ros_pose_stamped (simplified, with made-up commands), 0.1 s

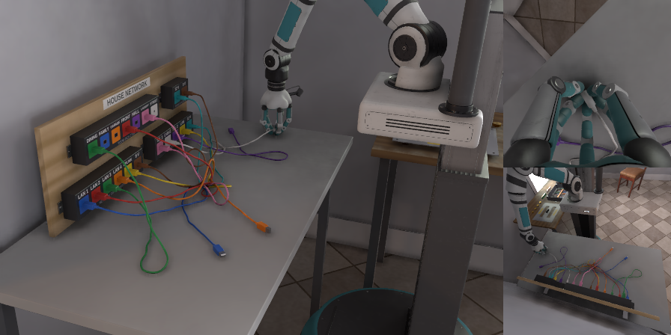R 501 -240 15, 0 -6 -100, 6 100 -6, 22, tips 0 -22 146, 13 -4 147, 11 15 146, -11 14 146, -12 -3 147. Base. Camera -5 1532 707, 29 -86 -41, -94 -33 3
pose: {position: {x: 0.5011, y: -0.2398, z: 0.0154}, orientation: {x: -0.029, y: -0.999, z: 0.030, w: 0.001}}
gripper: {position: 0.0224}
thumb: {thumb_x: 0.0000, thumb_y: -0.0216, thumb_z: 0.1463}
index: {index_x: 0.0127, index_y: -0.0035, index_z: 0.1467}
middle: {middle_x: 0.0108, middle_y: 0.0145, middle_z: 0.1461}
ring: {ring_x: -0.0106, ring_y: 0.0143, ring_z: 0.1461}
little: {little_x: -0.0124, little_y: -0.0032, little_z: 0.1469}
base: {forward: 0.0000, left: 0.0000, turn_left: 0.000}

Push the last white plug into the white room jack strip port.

pose: {position: {x: 0.5002, y: -0.2391, z: 0.0155}, orientation: {x: -0.029, y: -0.997, z: 0.074, w: 0.004}}
gripper: {position: 0.0141}
thumb: {thumb_x: 0.0000, thumb_y: -0.0176, thumb_z: 0.1447}
index: {index_x: 0.0118, index_y: -0.0036, index_z: 0.1442}
middle: {middle_x: 0.0089, middle_y: 0.0126, middle_z: 0.1447}
ring: {ring_x: -0.0087, ring_y: 0.0124, ring_z: 0.1446}
little: {little_x: -0.0109, little_y: -0.0037, little_z: 0.1444}
base: {forward: -0.0001, left: 0.0003, turn_left: 0.000}
